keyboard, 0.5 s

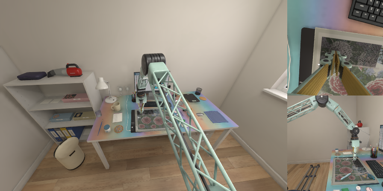R -31 828 882, 0 100 -1, 99 0 10, 1. Base. Camera 1605, 0 55 83, 100 0 0

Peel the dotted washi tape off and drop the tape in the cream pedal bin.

> d21 r1 w28 z3
